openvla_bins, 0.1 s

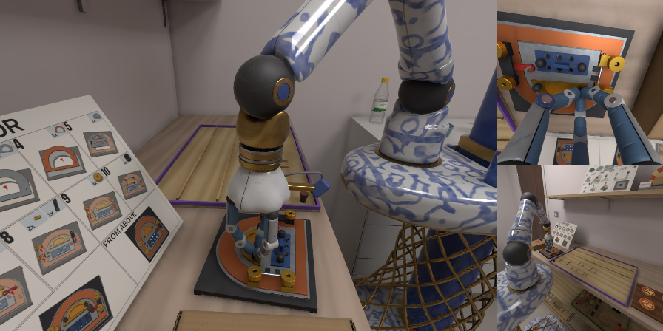R 12 132 422, -3 90 43, -54 35 -77, 2, tips 0 -9 147, 8 5 147, -8 5 148. Base. Camera 348, 1 -91 -42

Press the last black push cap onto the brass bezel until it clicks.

128 130 128 128 128 128 0 128 130 127 128 128 127 131 126 126 128 128 128
